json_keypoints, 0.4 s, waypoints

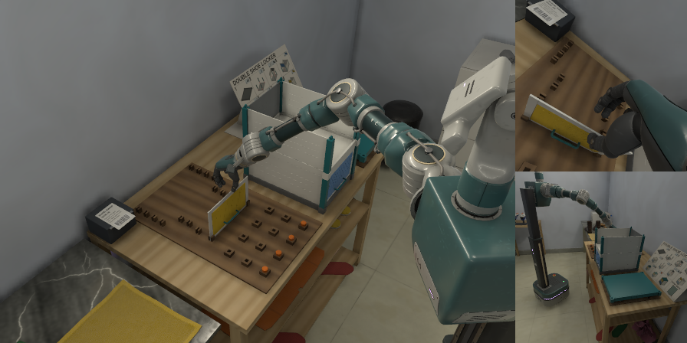R 481 -635 955, 0 0 -100, 78 -62 0, 32, tips 15 24 124, 23 71 125, 6 70 125, -10 40 66, -21 38 59. Base. Camera 458 558 2010, -5 -77 -64, -100 6 0
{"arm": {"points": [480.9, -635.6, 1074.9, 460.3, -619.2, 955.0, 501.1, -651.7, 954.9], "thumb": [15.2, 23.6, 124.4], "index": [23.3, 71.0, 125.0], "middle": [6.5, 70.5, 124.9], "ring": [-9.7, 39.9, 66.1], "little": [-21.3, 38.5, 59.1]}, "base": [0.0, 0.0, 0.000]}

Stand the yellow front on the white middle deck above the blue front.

{"arm": {"points": [478.7, -634.2, 1040.1, 463.5, -622.1, 920.1, 493.4, -645.9, 920.1], "thumb": [15.3, 31.7, 124.4], "index": [23.3, 62.9, 125.0], "middle": [6.4, 62.4, 124.9], "little": [-20.6, 38.6, 58.6]}, "base": [0.0, -0.1, 0.000]}
